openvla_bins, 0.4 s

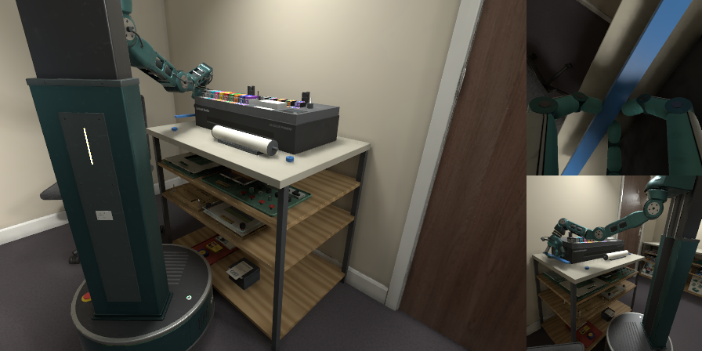R -332 -336 1550, 6 91 40, 71 24 -66, 28, tips 0 -26 136, 17 10 135, -18 10 135. Base. Camera 1107, 2 -92 -38

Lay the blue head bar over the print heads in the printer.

128 117 123 128 128 128 23 128 128 128 129 127 128 128 128 128 128 128 128
